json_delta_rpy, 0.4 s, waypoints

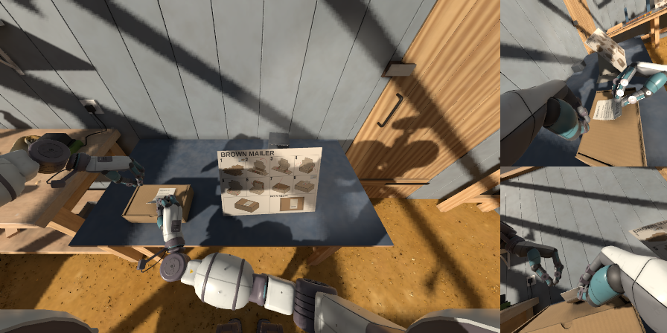R 478 362 909, 68 68 -27, 65 -39 66, 0, tips 22 49 153, 30 65 155, 6 65 154. L 550 469 955, 1 -16 -99, -57 81 -14, 0, tips 21 -51 152, 30 -66 155, 6 -64 154. Base. Head 0 49. Camera 142 0 1517, 66 0 -75, 0 -100 0

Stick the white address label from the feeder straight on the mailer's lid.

{"right": {"position": {"x": -1.0, "y": 0.0, "z": -7.0}, "rotation": {"roll": -0.1, "pitch": 0.0, "yaw": 0.0}, "thumb": {"thumb_x": 1.0, "thumb_y": 4.4, "thumb_z": -1.6}, "index": {"index_x": -0.5, "index_y": -2.8, "index_z": -1.3}, "middle": {"middle_x": -0.8, "middle_y": -1.2, "middle_z": -0.5}}, "left": {"position": {"x": 0.0, "y": -0.1, "z": -0.1}, "thumb": {"thumb_x": 0.1, "thumb_y": -2.0, "thumb_z": -0.7}, "index": {"index_x": -0.4, "index_y": 2.0, "index_z": -0.7}, "middle": {"middle_x": 0.1, "middle_y": 0.8, "middle_z": 0.6}}, "head": {"pan": 0.1, "tilt": -0.1}}
